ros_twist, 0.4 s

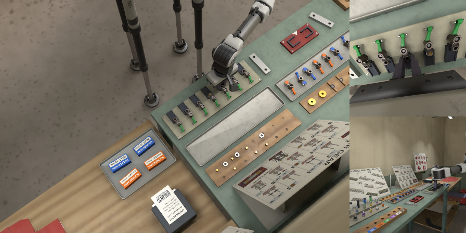R 586 38 885, -1 -1 -100, 22 -97 0, 16. Base. Camera 1161 -326 2236, -36 10 -93, 40 92 -5

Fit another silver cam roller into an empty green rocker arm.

twist: {linear: {x: 0.000, y: -0.001, z: 0.002}, angular: {x: 0.00, y: 0.00, z: 0.00}}
gripper: {position: 0.031}
cmd_vel: {linear: {x: 0.000, y: 0.000}, angular: {z: 0.000}}
